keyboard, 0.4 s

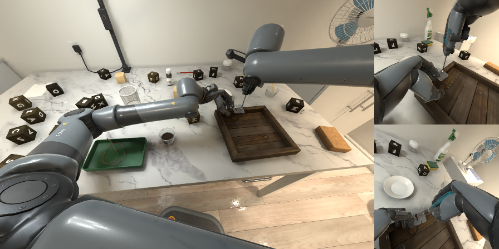R 254 305 445, 0 100 -1, 67 0 74, 1, tips 25 36 122, 25 62 126, 6 45 119, -14 43 56. L 184 374 408, 66 69 -29, -43 3 -90, 34, tips 17 -22 124, 26 -72 125, 6 -72 124, -15 -72 121. Base. Head 13 50. Camera 440, 0 76 65, 100 0 0

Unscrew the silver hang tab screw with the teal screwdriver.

R> d2 f1 s2 q26 x1
